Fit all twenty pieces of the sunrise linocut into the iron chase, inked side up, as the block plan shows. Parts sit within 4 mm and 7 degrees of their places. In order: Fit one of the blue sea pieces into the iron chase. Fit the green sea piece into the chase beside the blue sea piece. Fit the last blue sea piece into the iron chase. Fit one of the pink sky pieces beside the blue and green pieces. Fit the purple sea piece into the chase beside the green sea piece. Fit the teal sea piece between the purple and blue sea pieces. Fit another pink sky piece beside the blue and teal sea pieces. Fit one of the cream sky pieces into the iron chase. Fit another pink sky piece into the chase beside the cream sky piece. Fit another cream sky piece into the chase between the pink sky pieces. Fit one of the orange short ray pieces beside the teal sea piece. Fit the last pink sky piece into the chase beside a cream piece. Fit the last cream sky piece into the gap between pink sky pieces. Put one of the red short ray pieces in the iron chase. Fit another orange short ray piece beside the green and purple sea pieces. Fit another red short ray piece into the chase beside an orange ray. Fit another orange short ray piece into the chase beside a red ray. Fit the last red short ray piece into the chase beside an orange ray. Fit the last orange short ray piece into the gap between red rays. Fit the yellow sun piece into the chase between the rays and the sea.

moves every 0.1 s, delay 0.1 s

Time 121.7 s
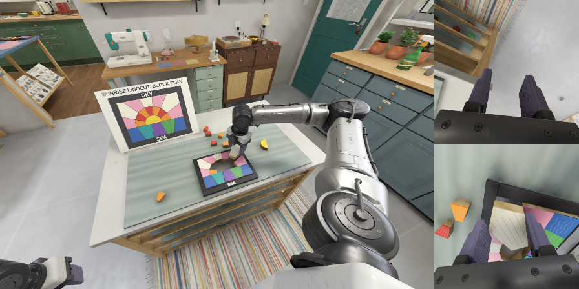C547 R522629361500600500571500430051e602573348 L405629247500600500423500436042e403583165 E440547

R500508500
R499507497
R497506495
R497506496
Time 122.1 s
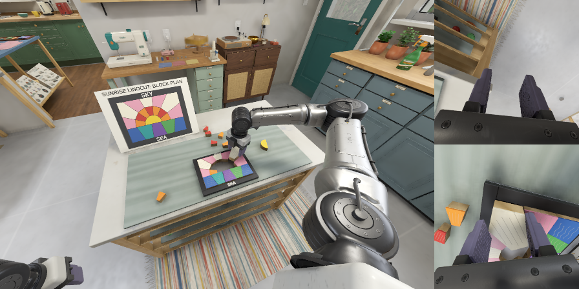C547 R522632361500600500571500430051e601573348 L405629247500600500423500436042e403583165 E440547

R499507499
R500506501
R501504502
R501502503
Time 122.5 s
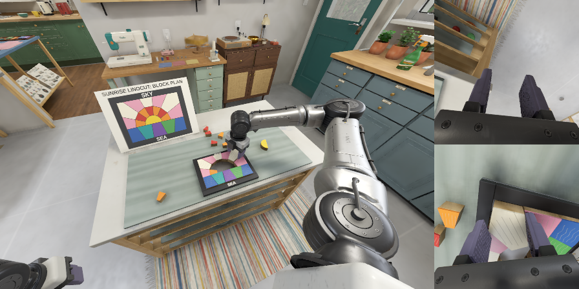C547 R521635360500600500571500430051e601574349 L405629247500600500423500436042e403583165 E440547

R501501502
hold
R501500501
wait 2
R500500501501500500515
